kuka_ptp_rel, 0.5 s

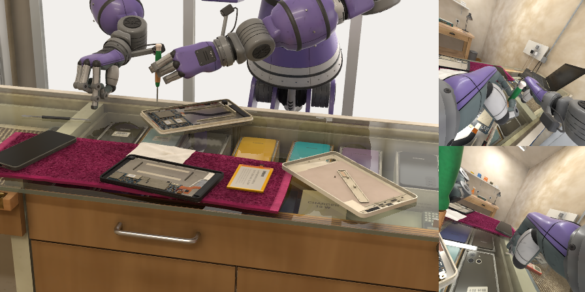R joints 125 64 -119 104 5 -48 112, 649 -342 35, 57 -2 -82, 78 -31 55, 0, tips 21 44 80, 18 46 124, 6 43 74, -10 40 66. L joints 123 8 -114 77 135 3 34, 573 -231 94, -20 -85 -48, -95 29 -12, 2, tips 18 -33 107, 19 -57 108, 6 -44 65, -10 -42 58. Torso joints 420. Camera 1964 187 538, -90 -18 -39, -20 98 2

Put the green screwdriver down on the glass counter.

R: PTP_REL {A1 0.00, A2 0.06, A3 0.01, A4 0.04, A5 -0.02, A6 0.01, A7 -0.01}
L: PTP_REL {A1 -3.41, A2 3.72, A3 10.94, A4 -2.42, A5 -10.01, A6 -13.67, A7 -12.55}
L: GRIP(0.0)
